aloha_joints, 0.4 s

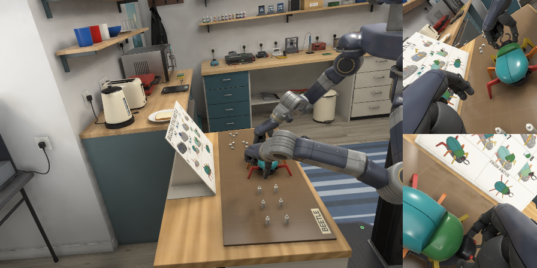R joints 35 42 -80 109 12 -89 57, 476 -73 879, 3 3 -100, 100 -3 3, 23, tips 15 21 124, 15 72 126, 6 45 63, -10 42 56, -22 42 51. L joints 54 58 -66 81 95 -74 -55, 530 177 941, 9 -24 -97, -33 91 -26, 64, tips 15 -7 124, 24 -86 125, 6 -86 125, -10 -40 66, -21 -39 60. Torso joints 562. Base. Camera 643 1006 1480, 8 -90 -42, -99 -4 -12
[0.946, 1.011, -1.147, 1.416, 1.663, -1.289, -0.968, 0.66, 0.015, -0.007, 0.124, 0.024, -0.086, 0.125, 0.006, -0.086, 0.125, -0.010, -0.040, 0.066, -0.021, -0.039, 0.060, 0.608, 0.735, -1.395, 1.901, 0.208, -1.553, 0.998, 0.24, 0.015, 0.021, 0.124, 0.015, 0.072, 0.126, 0.006, 0.045, 0.063, -0.010, 0.042, 0.056, -0.022, 0.042, 0.051, 0.562, 0.000, 0.000, 0.000]

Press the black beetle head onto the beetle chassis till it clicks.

[0.947, 1.009, -1.148, 1.417, 1.663, -1.288, -0.969, 0.68, 0.015, -0.006, 0.124, 0.024, -0.087, 0.125, 0.006, -0.087, 0.125, -0.010, -0.041, 0.066, -0.021, -0.039, 0.060, 0.549, 0.799, -1.300, 1.939, 0.276, -1.649, 0.990, 0.46, 0.015, 0.007, 0.124, 0.015, 0.087, 0.126, 0.006, 0.044, 0.072, -0.010, 0.040, 0.064, -0.021, 0.040, 0.058, 0.562, 0.000, 0.000, 0.000]
